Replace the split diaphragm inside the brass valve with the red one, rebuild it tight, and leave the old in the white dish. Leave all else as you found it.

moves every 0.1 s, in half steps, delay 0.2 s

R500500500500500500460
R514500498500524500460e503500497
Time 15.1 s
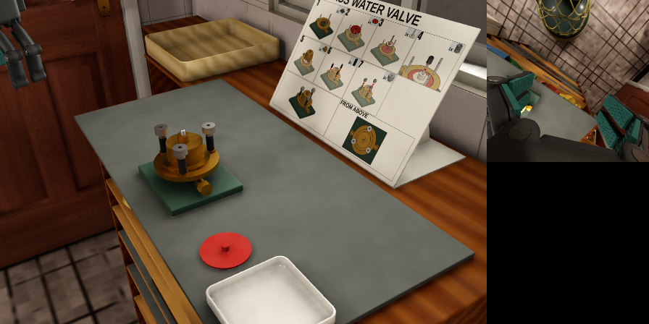C532 R405572434500600500424500565112e415476320

R538500495500560500460e510498493
R570502490500582500460e519498488
R596502486500588500462e523498485
R613506486500588500500e521498487
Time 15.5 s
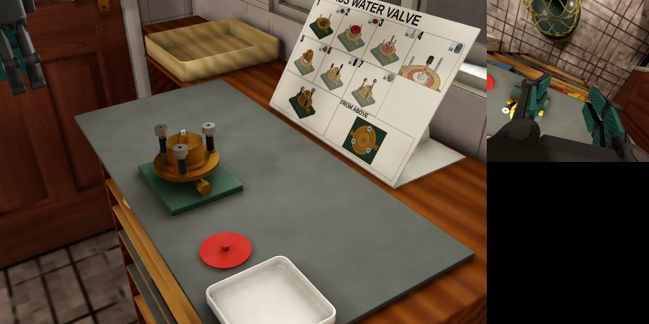C532 R411572433500600500446500584062e416476320

R619510486500588500500e514498492
R618516484500588500500e504500501
R616520485499588498500e490502509
R614528485499588498500e480504523
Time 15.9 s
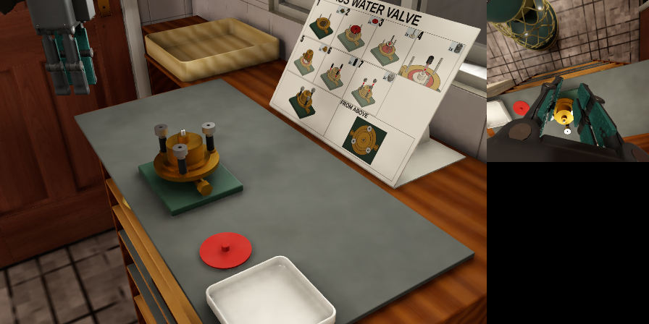C532 R435574430499600500510500599030e421475317

R611538486499590498500e473508537
R599546488499590498500e483510541
R580550489499588498500e497512538
R557546494499588498500e492512536
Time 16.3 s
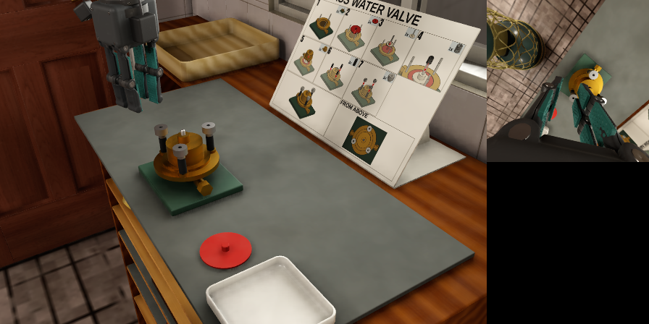C532 R459581426499600500570501571030e419476322

R532540497499588498500e483510534
R515524500499564498500e478508525
R504510499499530498500e483504511
Re492500502
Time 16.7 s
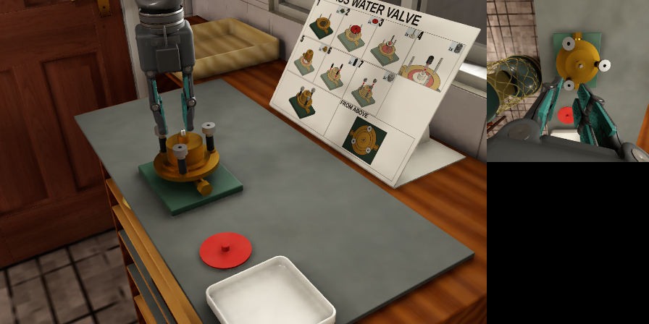C532 R470590425499600500599501514030e418479330

hold
hold
hold
hold
hold
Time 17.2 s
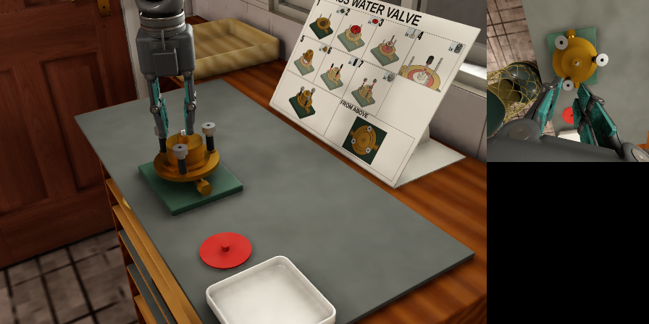C532 R470591425500600500600500507030e416479331

hold
R501524502
R501548502
R501554502
R499542502
R498526499
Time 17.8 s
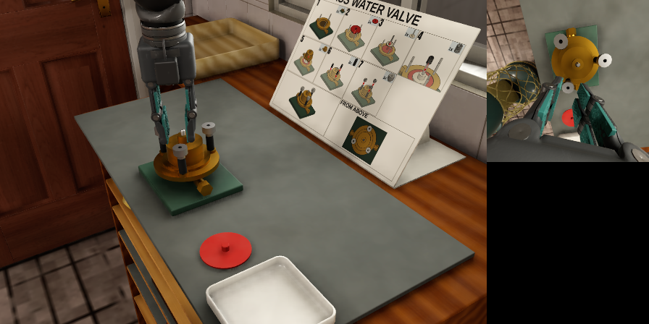C532 R470596425500600500600500508030e417480334

R499516498502500499482
R500508500
hold
hold
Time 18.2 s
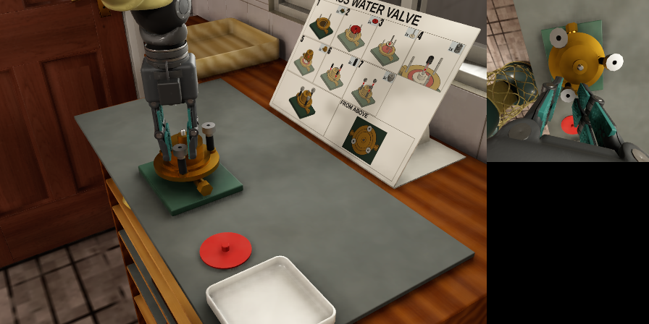C532 R470602425500600500600500508023e418482337

hold
hold
R500502500500452500500e548496480
R500502500499406498500e591494461
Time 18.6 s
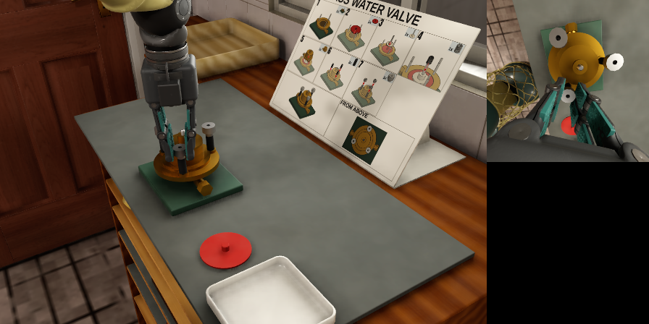C532 R470602425500600500600500507021e418482337

R500502500500390500500
R500502500501388502500e612506455
R500502500501388502500
R500500500501388502500e613520460
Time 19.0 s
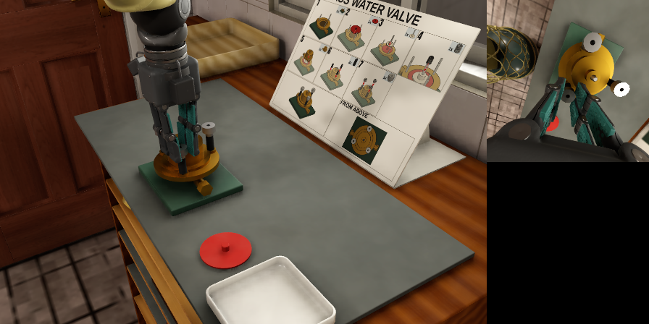C532 R470603425501600500575500566021e432481331

R500500500500388500500
R500500500500388500500e609532468
R500500500498388501500
R502500499498388501500e601544476
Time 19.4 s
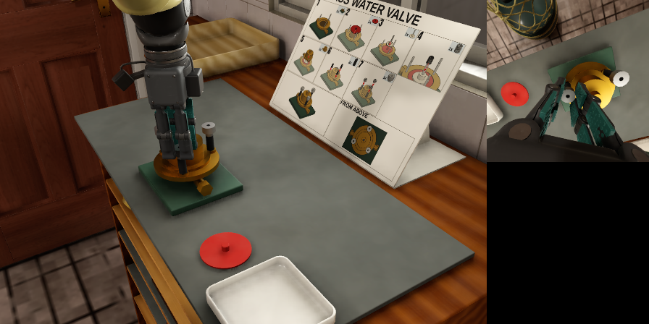C532 R470603425501600500501500600021e454484322

R502500499500388500500
R502500499500388500500e591550482
R502500499500390500500
R502500499500390500500e580554489
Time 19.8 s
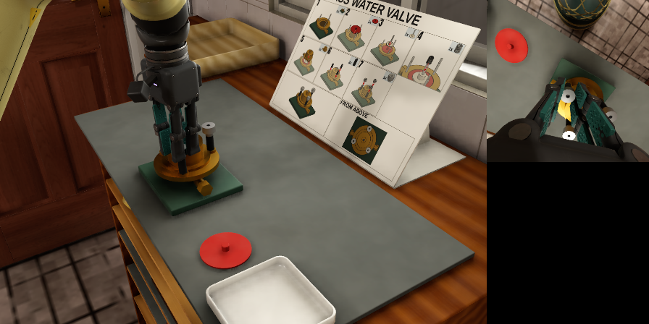C532 R470603425500600500426500567021e475493317

R502500499500390500500
R502500499500390500500e571558492
R502500499500390500500
R502500499500390500500e560556497
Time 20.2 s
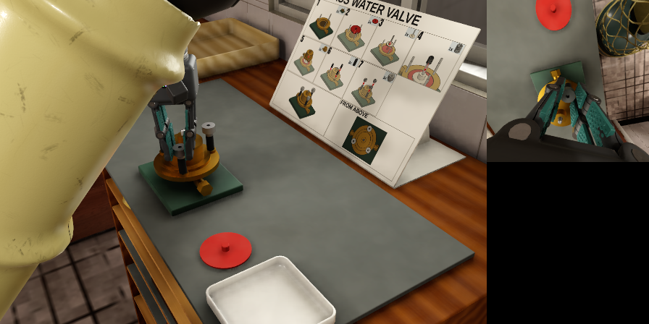C532 R470603425500600500400500491021e492504314

R502500499500388500500
R501500498500388500500e550556500
R501500498500390500500
R501500498500390500500e542552502
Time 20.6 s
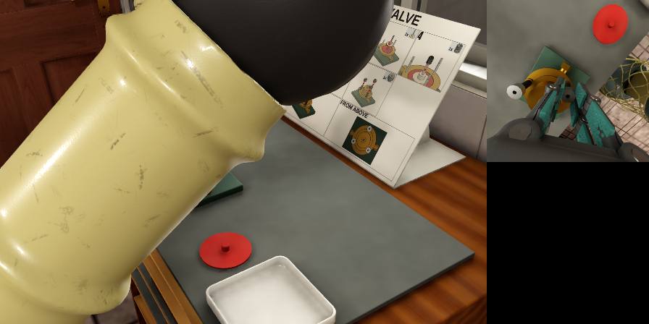C532 R470603425500600500440500420021e505516314

R502500499500390500500
R502500499500390500500e535550504
R501500498500390500500
R503500497500404500515e524540503
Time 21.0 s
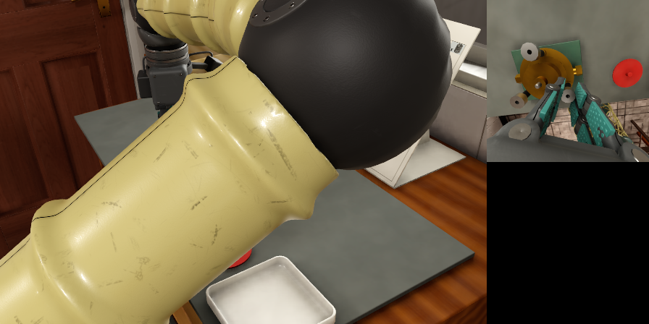C532 R470603425500600500518500402021e514527315

R503500497500480500509
R500502500500564500500e486478496
R494498502500604500500
R496498501500612500500e469454494
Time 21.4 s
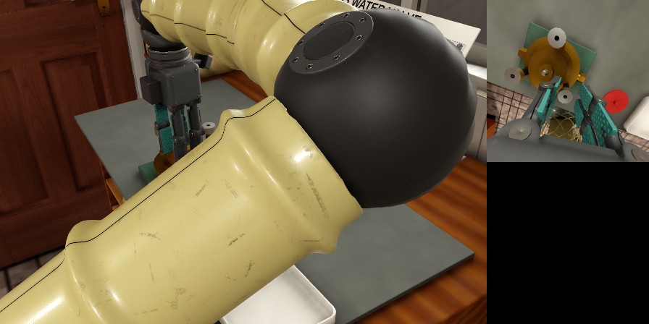C532 R471603425500600500553500415030e518533315

R500498500500612500500
R500500500500610500500e463452496
R498498501500610500500
R498498501500610500500e458450498
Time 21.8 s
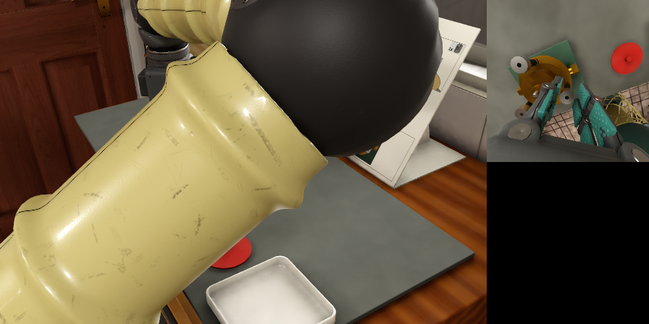C532 R471603425500600500473500404030e511524314

R500498500500610500500
R500500500500610500500e450448500
R498498501500610500500
R498498501500610500500e440446503
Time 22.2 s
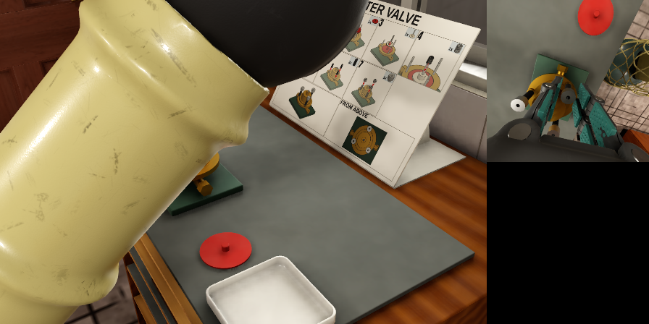C532 R471603425500600500411500455030e502513314

R498498501500610500500
R500500500500610500500e429448508
R500498500500610500500
R500498500500610500500e419452514
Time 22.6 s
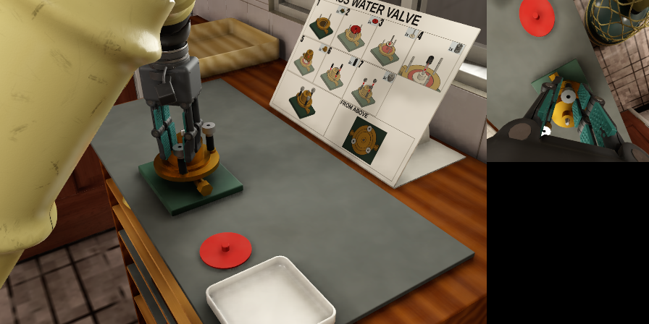C532 R470603425500600500407500536030e489501315

R498498501500610500500
R498500501500610500500e410458520
R498500501500610500500
R498500501500610500500e404466526
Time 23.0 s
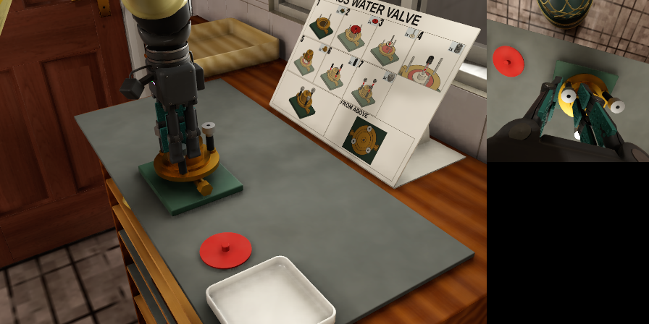C532 R470603425500600500464500593030e471491318

R500500500500610500500
R500500500500610500500e399478534
R498500501500610500500
R498498501499610498500e397490539
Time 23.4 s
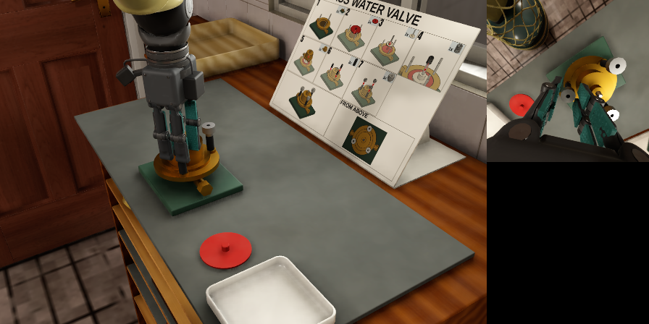C532 R470603425499600500545500589030e450483324

R500500500499610498500
R500500500500602500481
R500500500500564500500
R500500500500524500500
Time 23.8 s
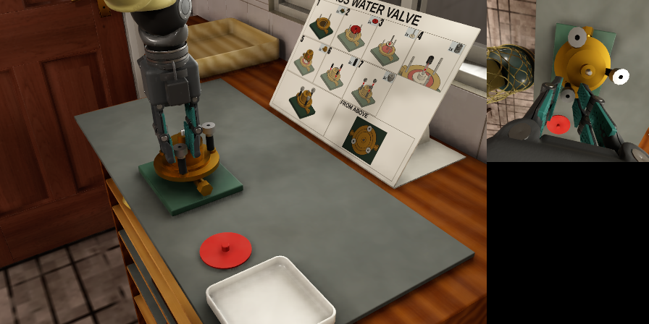C532 R470603425500600500596500527030e428481332

R500500500
hold
hold
hold
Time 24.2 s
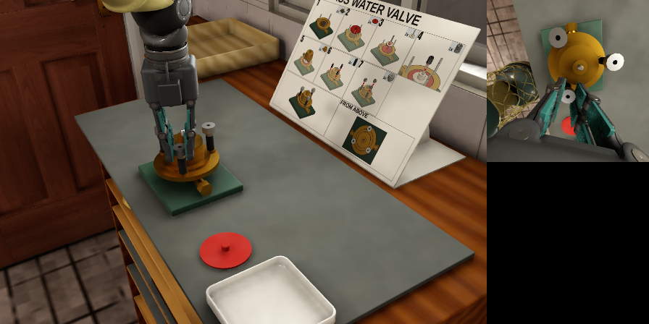C532 R470603425500600500600500507020e419482336

hold
R500500500500452500500e548496478
R500500500500406500500
R500498500500390500500e605498454
R500498500500390500500
R500498500501388502500e612514457
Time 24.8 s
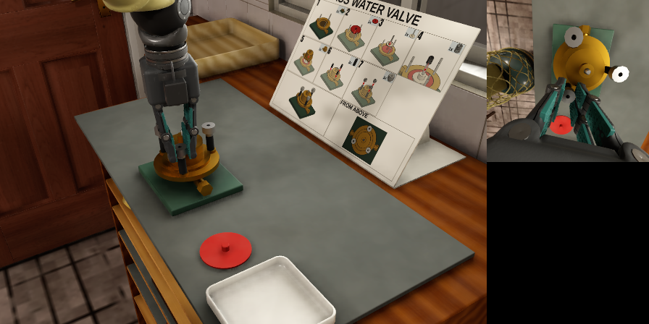C532 R470603425500600499591500540020e428481332

R500498500501388502500
R500498500501390502500e612526463
R500498500501390502500
R500498500501390502500e606540471
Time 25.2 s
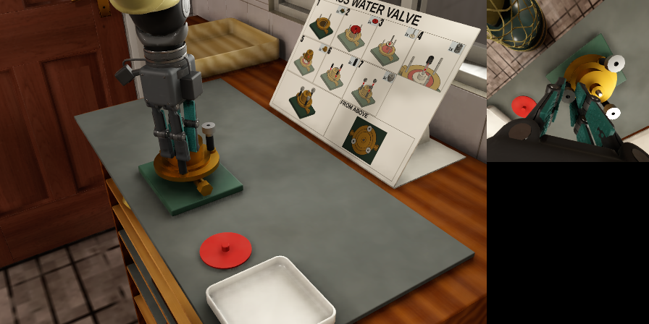C532 R470603425501600500531500595020e450483324

R502498499499390502500
R502498499499390502500e596548478
R502498499500390500500e592552481
R502498499500390500500
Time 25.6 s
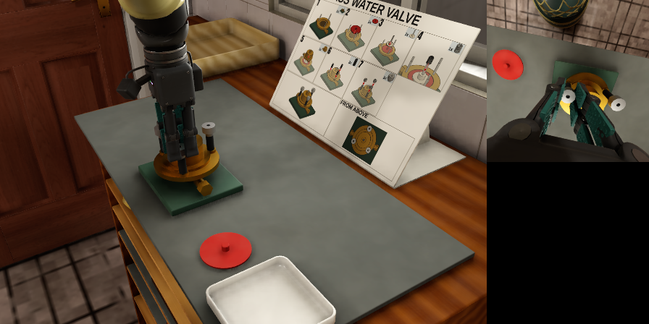C532 R470603425501600500451500587020e472491318

R502498499500390500500e578554488
R502498499500390500500
R502498499500390500500e569556492
R502498499500390500500
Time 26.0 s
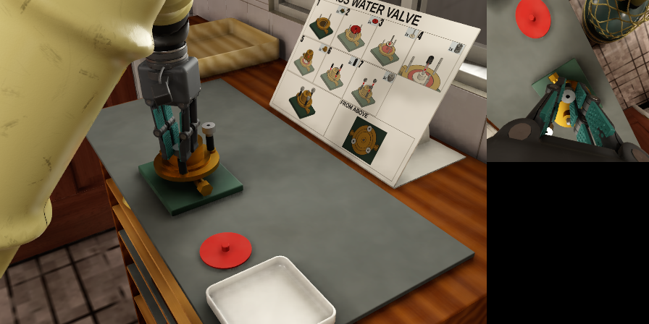C532 R470603425501600500402501522020e490502314

R502498499500390500500e556556498
R502498499500390500500
R502498499500388500500e546554501
R502498499500388500500
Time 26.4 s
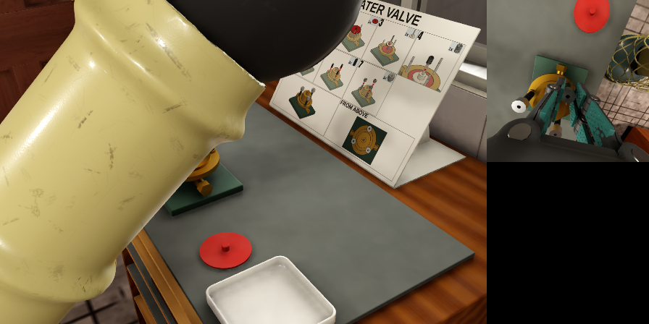C532 R470603425500600500418500443020e503514314

R502498499500390500500e541552505
R501498498499390498500
R501498498499404498514e528542504
R502498499500482500510
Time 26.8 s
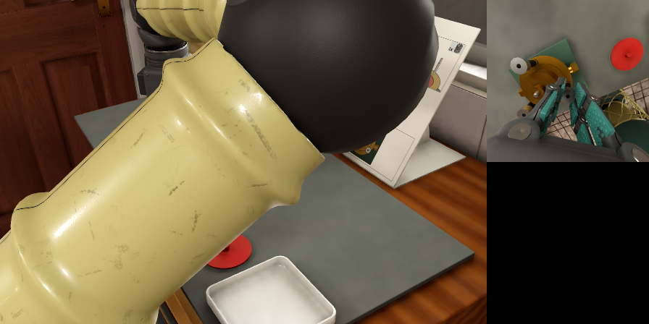C532 R470603425500600500488500401020e512525314

R501500498500566500500
R496498499500604500500e468454497
R494498502500610500500
R498500501500610500500e462452499
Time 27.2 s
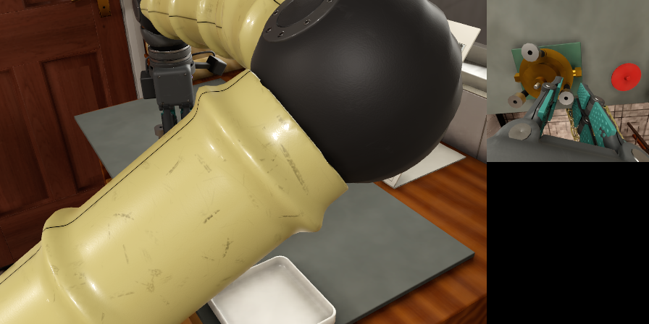C532 R471603425500600500503500400030e514527314

R500500500500610500500
R498498501500610500500e454450499
R498498501500612500500
R500500500500610500500e444448502
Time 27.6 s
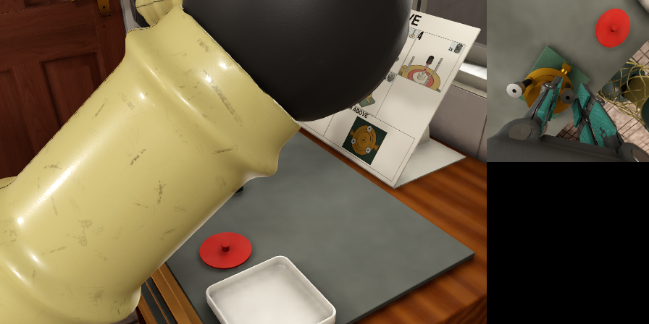C532 R470603425500600500429500430030e505516314

R500498500500610500500
R498498501500610500500e437448504
R498498501500610500500
R498500501500610500500e426448511
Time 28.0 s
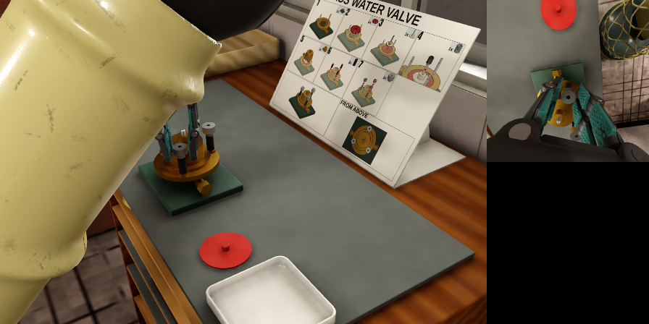C532 R470603425500600500400500506030e493505314

R498498501500610500500
R500498500500610500500e415452517
R500498500502610499500
R500500500500610500500e408460521
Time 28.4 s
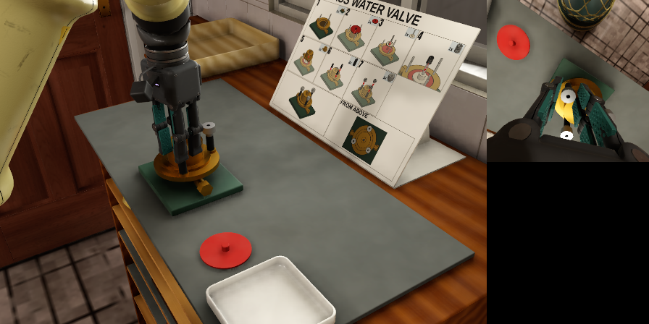C532 R470603425500600499437500578030e477494317

R498500501500610500500
R499500502500610500500e402472529
R498500501500610500500
R500500500500610500500e398482536
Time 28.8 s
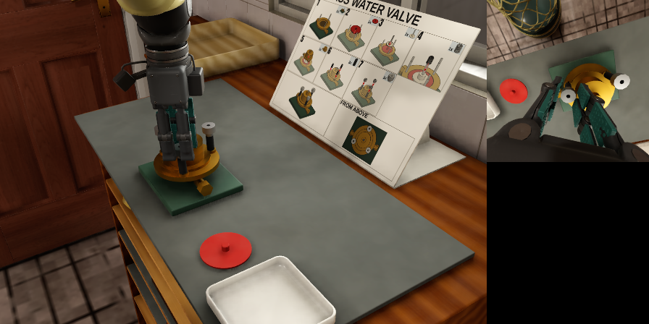C532 R470603425500600500516500599030e457485322

R500498500500608500500
R498500501500608500500e399494540
R498500501500602500481
R500500500500566500500
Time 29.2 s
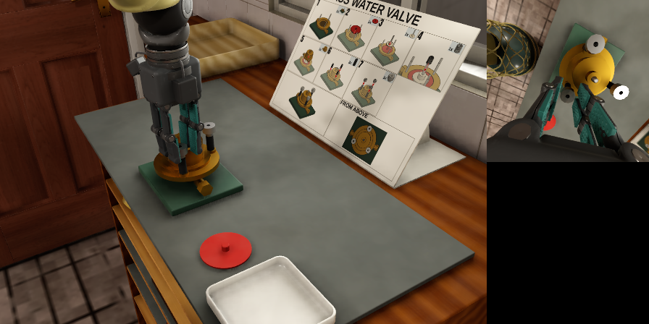C532 R470602425500600500584500555030e435481329

R500500500499524498500
hold
hold
R500498500500454500500e550496477
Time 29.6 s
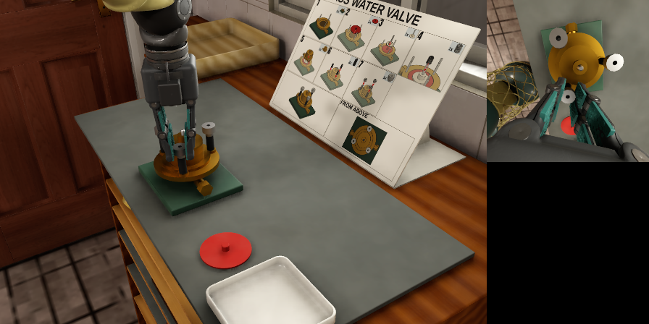C532 R470602425500600500600500507020e421481335

R500498500500408500500
R500498500500390500500e607502454
R500498500500388500500
R500498500501388502500
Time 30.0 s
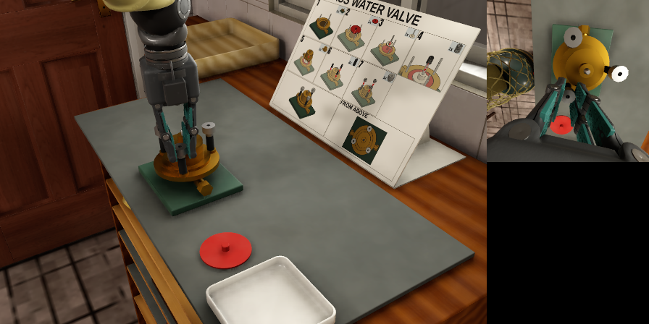C532 R470603425501600500592500540020e429481332

R500498500501388502500e612522463
R500498500501388502500
R502498499499388502500e609536468
R502498499499390502500
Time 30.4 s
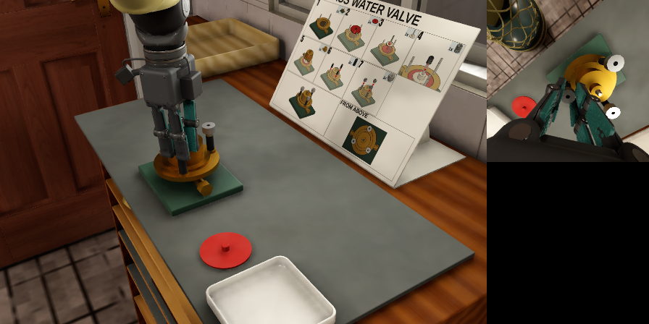C532 R470603425501600500532500595020e452484323

R502498499501390502500e601546476
R500498500500390500500e598550479
R502498499500390500500
R502498499500390500500
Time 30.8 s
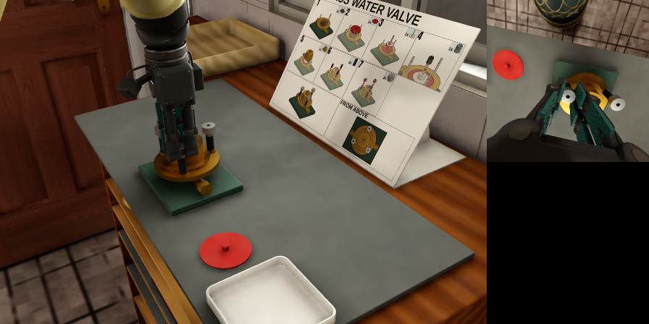C532 R470603425500600500450500587020e473492317

R502498499500390500500e578556489
R502498499500390500500
R502498499498390501500e567558495
R502498499498390501500
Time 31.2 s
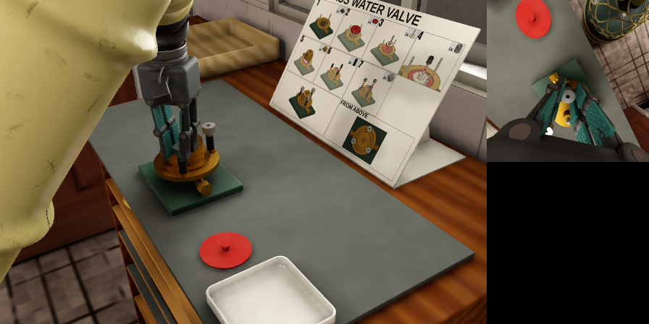C532 R470603425501600500402501522020e491503314

R502498499500390500500e556556498
R502498499500388500500
R502498499500388500500e546554501
R502498499500390500500
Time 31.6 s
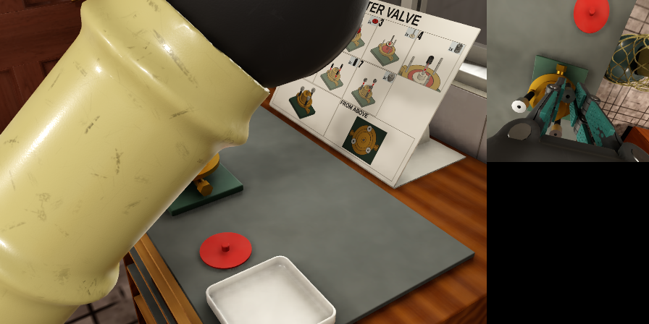C532 R470603425500600500418500443020e504515314

R502498499500390500500e538550503
R502498499500390500500
R502498499500390500500e533548505
R502498499500392500500
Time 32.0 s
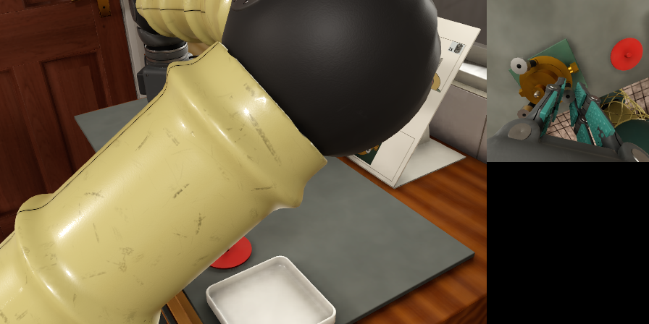C532 R470603425500600500488500401020e513526314

R502498499500404500514e524540505
R502498499500476500510
R499500498500558500500e486478496
R496498499500600500500
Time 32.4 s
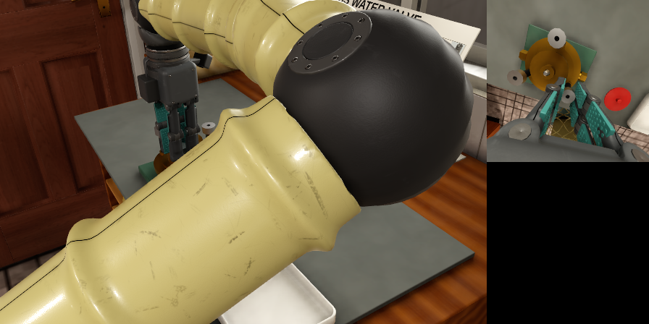C532 R470602425500600500561500421026e519535315

R496498501500610500500e472456496
R498500501500612500500
R500500500500612500500e465452496
R498498501500610500500
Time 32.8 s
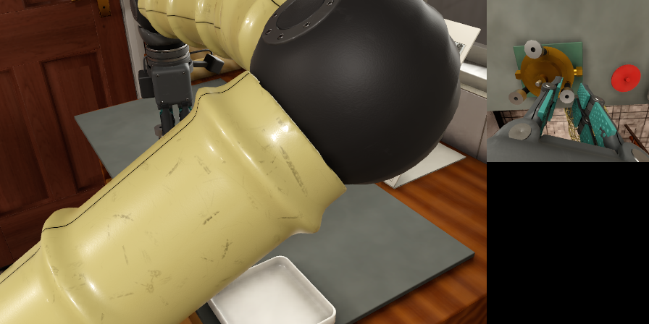C532 R470602425500600500506500400030e514528314

R498498501500610500500e460452497
R500500500500610500500
R500500500500610500500e452448500
R498498501500610500500
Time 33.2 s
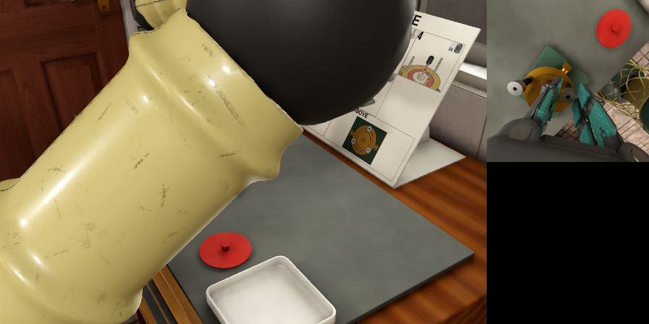C532 R470602425500600500430500429030e506517314

R498498501500610500500e442448502
R498498501500612500500
R500498500501612502500e433448505
R498498501500610500500
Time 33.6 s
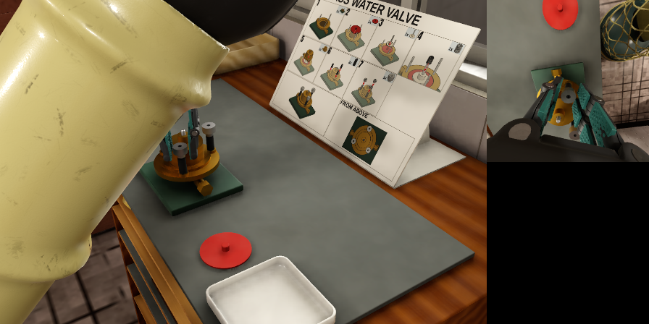C532 R470602425500600500400500503030e495506314

R498498501500610500500e424450512
R498498501500610500500
R500500500500610500500e415456517
R500500500500610500500
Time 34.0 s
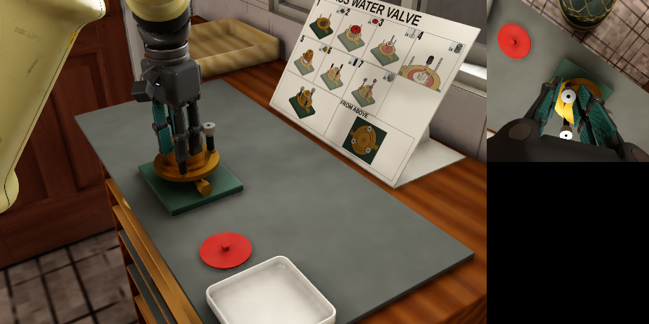C532 R470602425500600500436500577030e479495316

R498500501500610500500e405464524
R498498501500608500500
R500498500500610500500e399472532
R500500500500610500500
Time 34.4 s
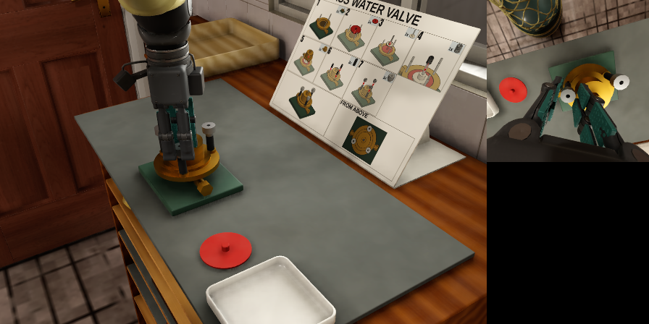C532 R470602425500600500514500599030e459486321

R498500501500610500500e399486538
R498500501499610498500
R500500500500604500481e401500540
R500500500500568500500
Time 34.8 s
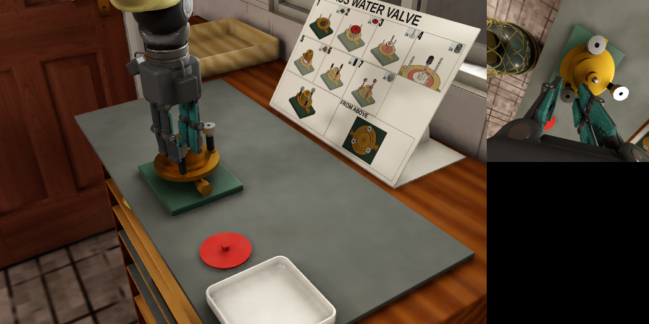C532 R470602425499600500583501556030e437481328

R502500499500528500500
hold
hold
R500500500499452498500e546496478
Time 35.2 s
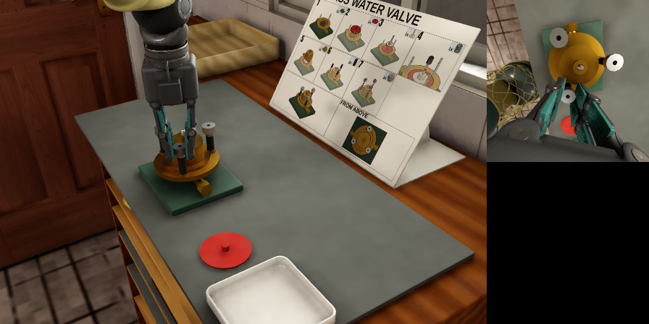C532 R470602425499600500600501507020e423481334

R500498500499406498500
R500498500500388500500
R500498500501388502500e610510455
R500498500501388502500
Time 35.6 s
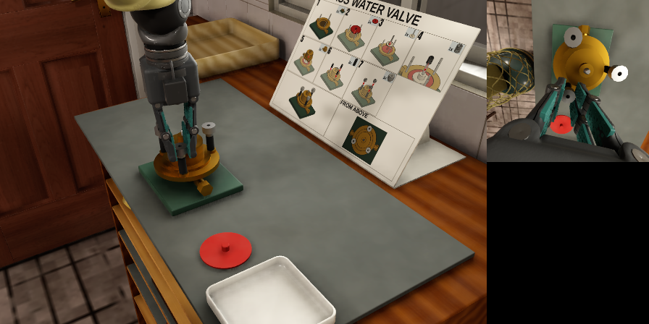C532 R470602425500600499592500540020e431481331

R500498500501388502500e613524460
R500498500501390502500
R500498500501390502500e607536468
R500498500500390500500
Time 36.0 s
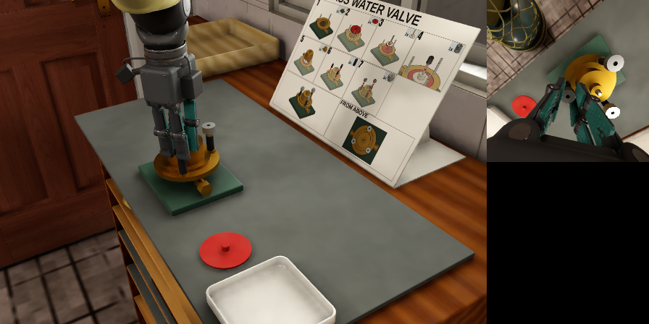C532 R470602425501600500531500595020e453484322

R500498500500390500500e600546477
R500498500498390501500
R502498499498388501500e587554485
R502498499500390500500
